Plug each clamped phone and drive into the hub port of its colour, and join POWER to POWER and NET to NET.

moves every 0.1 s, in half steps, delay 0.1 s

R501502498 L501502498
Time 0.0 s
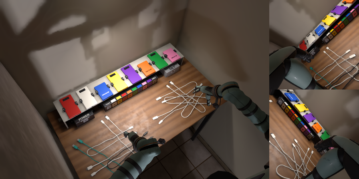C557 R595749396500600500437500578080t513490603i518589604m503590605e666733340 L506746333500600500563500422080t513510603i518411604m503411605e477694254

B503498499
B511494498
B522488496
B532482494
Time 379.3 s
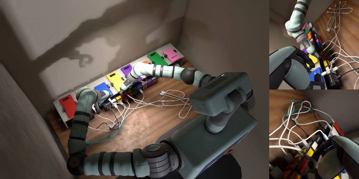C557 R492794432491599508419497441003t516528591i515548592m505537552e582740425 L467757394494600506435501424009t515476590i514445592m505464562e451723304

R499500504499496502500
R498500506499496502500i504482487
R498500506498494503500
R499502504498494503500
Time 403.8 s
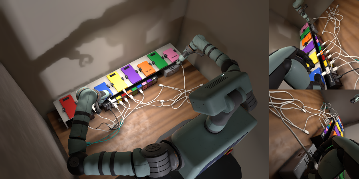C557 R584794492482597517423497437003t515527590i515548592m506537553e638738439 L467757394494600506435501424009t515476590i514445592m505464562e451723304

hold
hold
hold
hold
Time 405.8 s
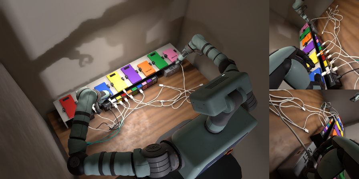C557 R583794494482597517423497437002t517527590i515548592m506537553e635738439 L467757394494600506435501424009t515476590i514445592m505464562e451723304

hold
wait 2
Rt498513493m500501499
R497500501
R501500496
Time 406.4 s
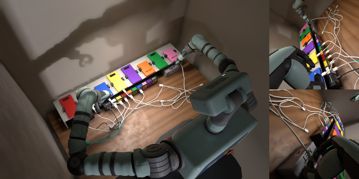C557 R583794494482597517423497437003t517527590i515548592m506537553e635738439 L467757394494600506435501424009t515476590i514445592m505464562e452723304

R503500492502498501500
R506500495506496502500
R508498496508496503500
R505498496505498503500
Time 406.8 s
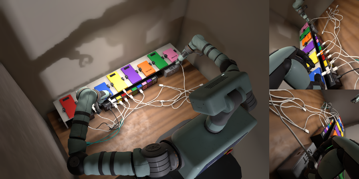C557 R583794493482596519424498435003t515527590i515548592m506538552e637738439 L467758394494600506435501424009t515476590i514445592m505464562e451723304

R501500498
hold
hold
hold
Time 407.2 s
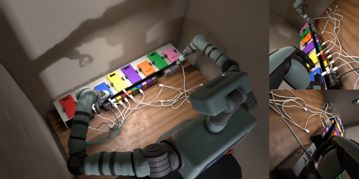C557 R583794493480596521424499435003t515528590i515548592m506538552e639738438 L467757394494600506435501424009t515476590i514445592m505464562e451723304

hold
hold
R504502498
hold
R502502501
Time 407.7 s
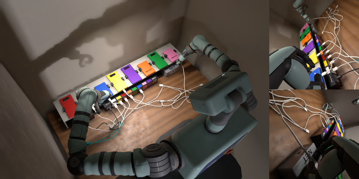C557 R584794493480596521424499435003t515528590i515548592m506538552e639738438 L467757394494600506435501424009t515476590i514445592m505464562e451723304

R501502503
R498500503
R496500502
R496502502
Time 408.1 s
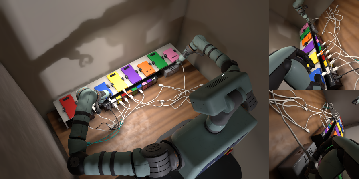C557 R584794494480596521424498435003t515528590i515548592m506538552e638738438 L467757394494600506435501424009t515476590i514445592m505464562e451723303

R496500502
R498500503
R499500504
R499500504
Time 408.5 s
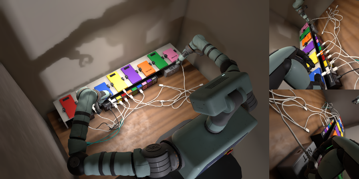C557 R583794494480596521424498435003t515528590i515548592m506538552e637738439 L467757394494600506435501424009t515476590i514445592m505464562e451723304

R498500503
hold
hold
hold
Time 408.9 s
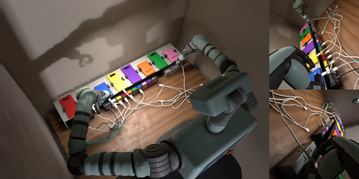C557 R583794495480596521424499435003t515528590i515548592m506538552e636738439 L467757394494600506435501424009t515476590i514445592m505464562e451723304

R497500501
hold
hold
hold
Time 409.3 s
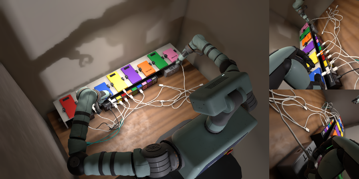C557 R583794495480596521424499435003t515528590i515548592m506538552e636738439 L467757394494600506435501424009t515476590i514445592m505464562e451723304

hold
Rt500512494i503487491
R499500502t501516491i504483487
R498500503t501517490i504482486
R497500505500498500500
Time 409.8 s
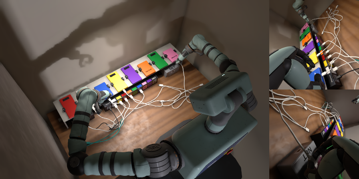C557 R583794495480596521424499435003t515527590i515548592m506538552e636738439 L467757394494600506435501424009t515476590i514445592m505464562e451723304

R497500505t501518490
R497500505499498502500
R497498505
R497498505500498500500
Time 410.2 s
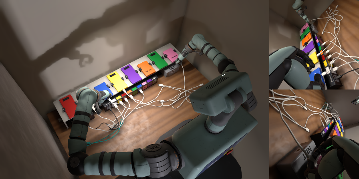C557 R583794496479596520425498434003t516528591i516548592m506538552e634738440 L467757394494600506435501424009t515476590i514445592m505464562e451723304

R497500505500498500500
R497500505
R497500505
R497500505
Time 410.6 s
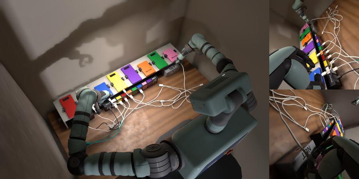C557 R582794496479596520426498433003t516528591i516548592m506538552e631737440 L467757394494600506435501424009t515476590i514445592m505464562e451723304

R495500507
R494500508
hold
hold
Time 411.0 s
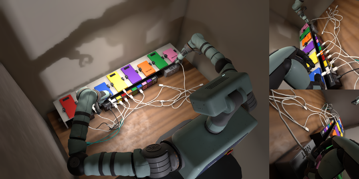C557 R582794497479596520426498433002t516529590i516548592m506538552e630737440 L467757394494600506435501424009t515476590i514445592m505464562e451723304

hold
R498498503497514508500t501517489i504481485
R498496503494526513500t501518489
R498496503494520508500
hold
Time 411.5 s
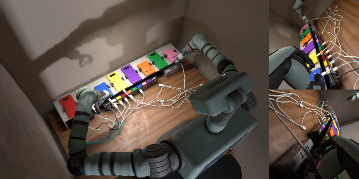C557 R581794497476595519420493440001t516529590i516548592m506538552e634739439 L467757394494600506435501424009t515476590i514445592m505464562e451723304

R501498506
R500500507
hold
R499500504
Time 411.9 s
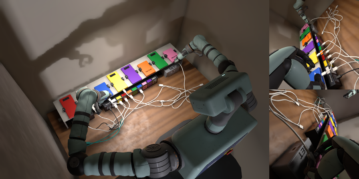C557 R581794497476595519419491443001t517530589i515548592m506538552e634739439 L467757394494600506435501424009t515476590i514445592m505464562e451723304

R499498504t499516490i505480484
hold
R500498507
hold
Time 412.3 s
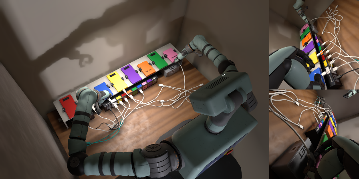C557 R581794497476595519419491443001t518530589i515548592m506538552e634739439 L467757394494600506435501424009t515476590i514445592m505464562e451723304

hold
hold
R503500507500492500500
R503500507500484500500t497516491
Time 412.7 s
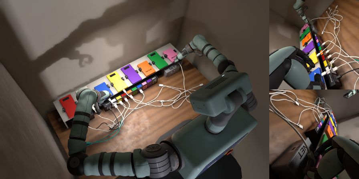C557 R581794497476595519419491443001t518530589i515548592m506538552e634739439 L467757394494600506435501424009t515476590i514445592m505464562e451723304

R502502508500482500500
R502502508500484500500
R503500507500490500500t499517490i504481486
R500498507
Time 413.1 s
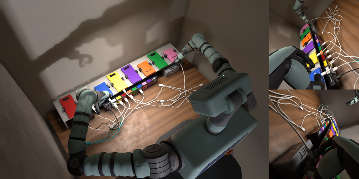C557 R581794497473595516426491433000t518530589i515549592m506538552e624735441 L467757393494600506435501424009t515476590i514445592m505464562e451723304

hold
R498500506
hold
hold
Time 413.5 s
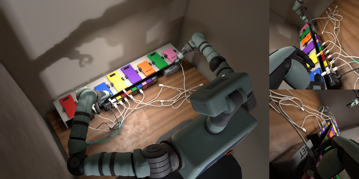C557 R581794497473595516428491432000t520532589i516549592m506538552e620734442 L467757394494600506435501424009t515476590i514445592m505464562e451723304

R498500506
hold
hold
hold
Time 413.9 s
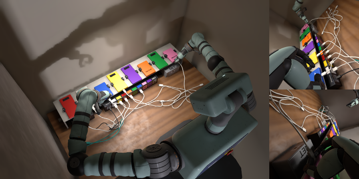C557 R581794498473595516427491432000t520532588i516550592m506538552e618732442 L467757393494600506435501424009t515476590i514445592m505464562e452723304

Rt498516490i505478484e504500501
R498498506499502502500t498516489
R500500507499504502500i505478483
hold
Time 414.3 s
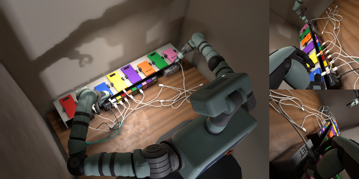C557 R581794498473595516427491432000t521533588i515550592m506538552e618733442 L467757394494600506435501424009t515476590i514445592m505464562e451723304

R499500504500502500500
R498500503500502500500
R498498503500504500500
hold
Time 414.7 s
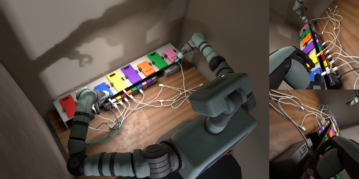C557 R581794498473595517426491433000t521533588i515550592m506538552e621734442 L467757394494600506435501424009t515476590i514445592m505464562e451723304

R499498504
hold
R498498506
hold
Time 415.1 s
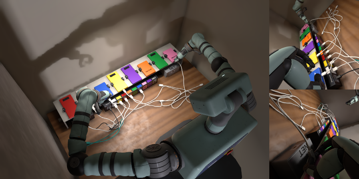C557 R581794498474595517425491434000t521533588i515550592m506538552e624735441 L467757394494600506435501424009t515476590i514445592m505464562e451723304

hold
hold
R499498504t498508496i503487493
Rt500499500i500499500
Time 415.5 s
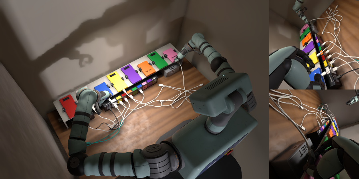C557 R581794498474595517425491434000t521533588i515550592m506538552e623735442 L467757394494600506435501424009t515476590i514445592m505464562e451723304

R501498503i500501500
R502500501500502500500t500499500i500501500
R507504493506508492500t499498500i500501500
R515506479512514486500t499497500i499502500
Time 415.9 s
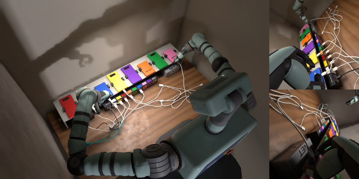C557 R581794498474595517425491434001t522531588i515552592m506538552e625736441 L467757394494600506435501424009t515476590i514445592m505464562e451723304

R518508466508514491500
R518506466504514498500t500499500i500501499
R511504481502510501500
R503502492m500500501
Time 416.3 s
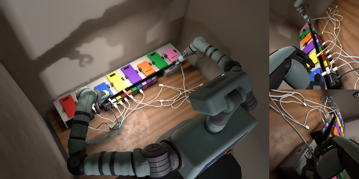C557 R584795493483595526418501443005t521529588i514554592m506538552e644739437 L467757394494600506435501424009t515476590i514445592m505464562e451723304

Rt497498501m500499504
R501502498t495498502i500499500m500500505
Rt495497502m500500505
Rm500500505
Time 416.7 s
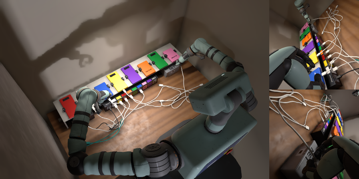C557 R584795492483595526417500444005t519528589i515554592m506537556e646740436 L467758394494600506435501424009t515476590i514445592m505464562e451723304

Rt498499501
R502500497m499499504
hold
hold
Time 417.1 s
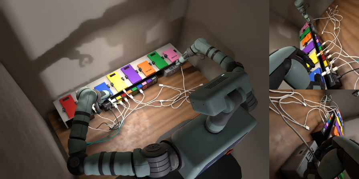C557 R585795492483595526417500444007t515526590i515553592m506537561e646740436 L467757394494600506435501424009t515476590i514445592m505464562e451723304

hold
R499498497t500505500i501495500
R497494493
Ri501494500
R502498497i501494500
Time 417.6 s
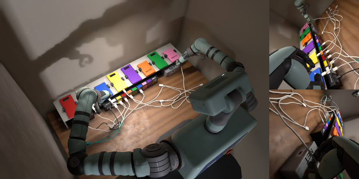C557 R584795492483595526417500444002t515529591i515550592m505537562e647739436 L467757394494600506435501424009t515476590i514445592m505464562e451723304

R503500502t499502500i500495500
R504500505t499502500i500494499
R501500506t500501499i500497498
R498500506t501507496i502491495m500500498
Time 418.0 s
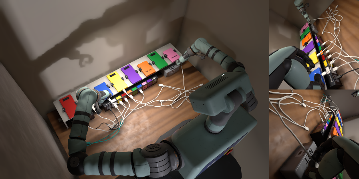C557 R585794492483595526417500444000t515531591i515546593m505537562e647739436 L467757394494600506435501424009t515476590i514445592m505464562e451723304

R495500507t501513492i503487491m501500497
R495500507t501515491i503485489
R495500507m500500497
R494502508m500500497
